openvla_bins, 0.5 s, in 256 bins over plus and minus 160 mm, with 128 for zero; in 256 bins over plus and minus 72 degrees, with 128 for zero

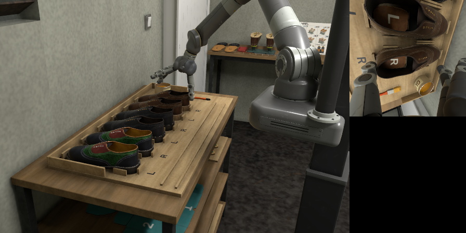R 3 -142 1684, -37 80 46, -87 -47 13, 152, tips 0 -94 176, 30 123 158, 0 90 178, -30 125 157. Base. Camera 641, 2 -92 -39

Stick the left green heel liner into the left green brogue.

128 128 129 128 128 128 255 128 128 128 128 128 128 128 128 128 128 128 128 128 128 128
